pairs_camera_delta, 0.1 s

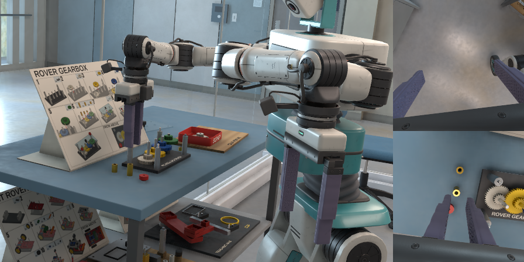R -175 29 1562, -7 97 24, 41 -19 89, 28. L 182 150 972, -8 97 23, -26 -24 93, 128. Base. Camera 1351, 8 -97 -23

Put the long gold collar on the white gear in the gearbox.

R: position x=-5 y=+28 z=+3 rotation rx=-0.5 ry=-0.2 rz=+0.5 | L: position x=+0 y=+0 z=+0 | base forward=+0 left=+0 turn_left=+0.0
